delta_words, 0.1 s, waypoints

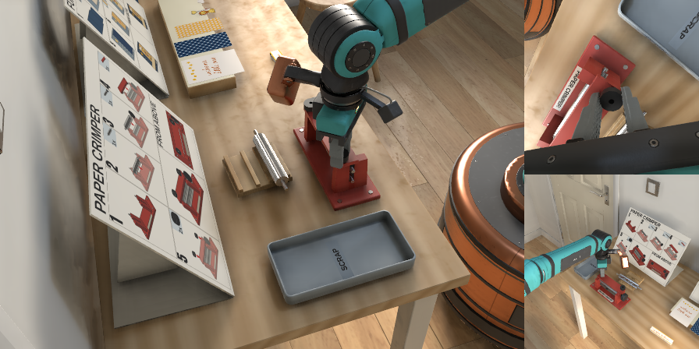R 85 666 680, 0 100 0, -43 0 -90, 26. Camera 765, -5 72 69, 100 7 0

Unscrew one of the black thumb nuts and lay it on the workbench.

R right 1 up 1 ccw 46 close 11
